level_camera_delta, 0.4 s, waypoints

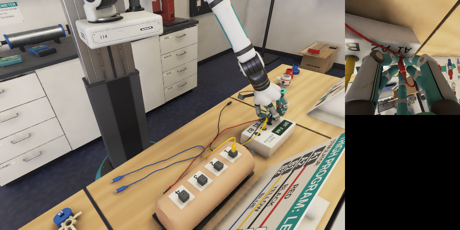R 387 500 682, 53 85 -1, 84 -52 11, 23, tips 0 -25 147, 18 -5 146, 9 14 147, -10 14 147, -17 -5 146. Base. Camera 581, -3 58 82, 100 6 0

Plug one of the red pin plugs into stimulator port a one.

R500499500500500500510t500499503i503499501m504505500r497505500l497499501 B500500500
